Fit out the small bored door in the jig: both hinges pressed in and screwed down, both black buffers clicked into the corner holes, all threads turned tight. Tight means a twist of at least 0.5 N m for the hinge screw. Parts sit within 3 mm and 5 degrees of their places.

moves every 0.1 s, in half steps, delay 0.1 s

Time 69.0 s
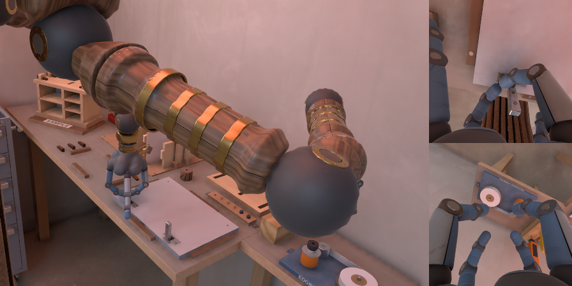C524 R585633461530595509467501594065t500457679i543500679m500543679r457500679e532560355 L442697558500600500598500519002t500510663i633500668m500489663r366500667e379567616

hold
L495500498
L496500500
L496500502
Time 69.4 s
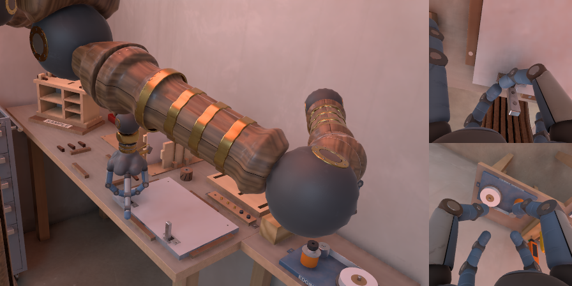C524 R585633461530595509467501594065t500457679i543500679m500543679r457500679e532560355 L441697558500600500598500519002t500510663i633500668m499489663r366500667e379567616

L497502504
L498502501
hold
L499500498
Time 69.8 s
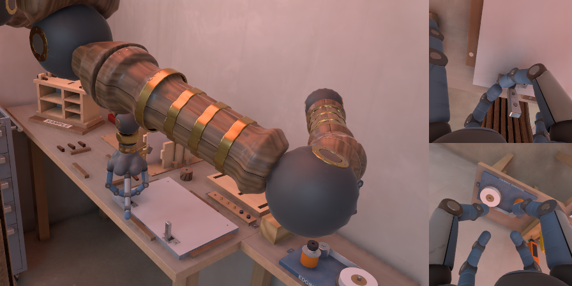C524 R585633461530595509467501594065t500457679i543500679m500543679r457500679e532560355 L441698559500600500598500519002t500511663i633500668m499489663r366500667e379567616

L499502498
L499504498
hold
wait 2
Lt500499500i503500498m500502499
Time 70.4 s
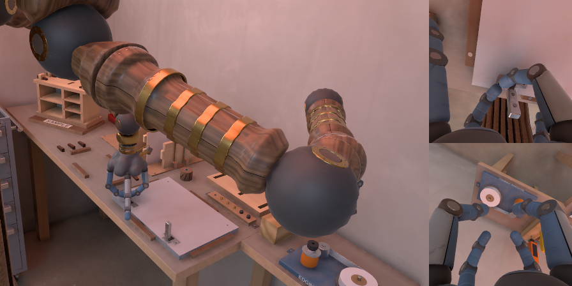C524 R585633461530595509467501594065t500457679i543500679m500543679r457500679e532560355 L442698558500600500598500519002t500510663i633500668m499489663r366500667e379567616

Lt500501500i501500500m500501500
Lm500499500
Lt500502500m500498500
Lt500503500m500497500
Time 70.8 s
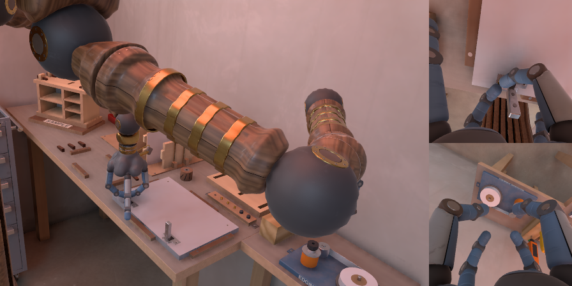C524 R585633461530595509467501594065t500457679i543500679m500543679r457500679e532560355 L442698558500600500598500519003t500511663i633500668m499488663r366500667e379567616

Lt500503500m500496500
Lt500507500i505500497m500494500r495500496
Li509500493r492500494
Li509500493r491500493
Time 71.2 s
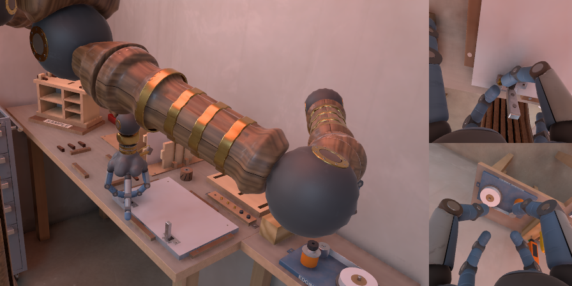C524 R585633461530595509467501594065t500457679i543500679m500543679r457500679e532560355 L442698558500600500598500519012t500515663i635500667m499484663r365500667e379567616

Lm501498500r493500494
Li505500495
Lr497500498
hold
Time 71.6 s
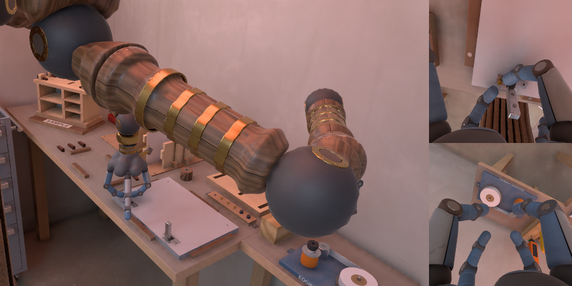C524 R585633461530595509467501594065t500457679i543500679m500543679r457500679e532560355 L442698558500600500598500519019t500519663i644500659m500481663r356500659e379567616

L498498501
L498488501i501500499
L497472504
L504462523503490496500
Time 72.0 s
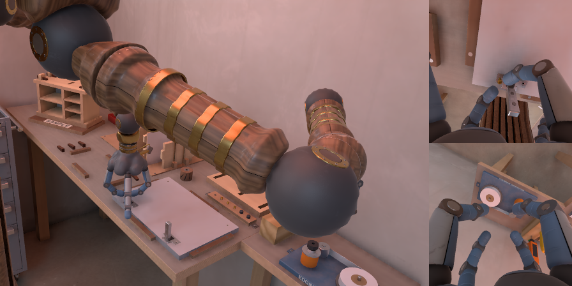C524 R585633461530595509467501594065t500457679i543500679m500543679r457500679e532560355 L442696558500600500598500519019t500519663i645500658m500481663r354500658e379567616

L516458553507478487500
L532462567506468478500
L554468564507460471500e435522497
L573474549508454468500e449552487
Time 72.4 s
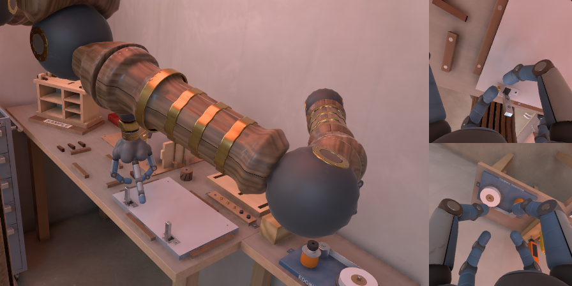C524 R585633461530595509467501594065t500457679i543500679m500543679r457500679e532560355 L448688570511599505592488538019t500519663i646500657m500481663r354500658e370562618

L585484533505452468500e472570479
L593492520498452471500e494578473
L597496510493450479500e519582469
L600500504490448485500
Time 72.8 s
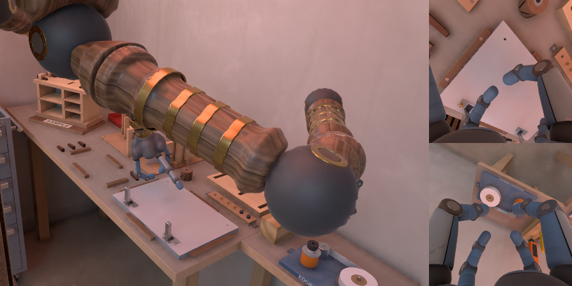C524 R585633461530595509467501594065t500457679i543500679m500543679r457500679e532560355 L468684577528595513567471568019t500519663i646500657m500481663r354500658e363575615

L601504497487448489500
L601508492484448493500
L600510491481448499500
L597512490481450506500
